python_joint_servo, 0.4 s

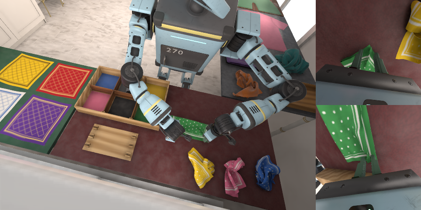R joints 98 -2 -100 56 103 -86 -33, 467 32 23, -38 2 -92, 92 -1 -38, 16. L joints 100 48 -100 104 76 -74 -76, 467 245 25, 1 1 -100, 71 -70 0, 32. Torso joints 446. Base. Camera 785 -43 793, -51 -4 -86, -22 97 9
right.servo_j([1.716, -0.029, -1.739, 0.980, 1.805, -1.498, -0.574])
right.gripper.move(0.016)
left.servo_j([1.743, 0.838, -1.745, 1.823, 1.333, -1.292, -1.320])
left.gripper.move(0.032)
torso.move(0.446)
base.move(0.000, 0.000, 0.000)

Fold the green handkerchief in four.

right.servo_j([1.789, -0.002, -1.739, 1.036, 1.826, -1.508, -0.547])
right.gripper.move(0.030)
left.servo_j([1.795, 0.863, -1.715, 1.877, 1.389, -1.355, -1.372])
left.gripper.move(0.035)
torso.move(0.448)
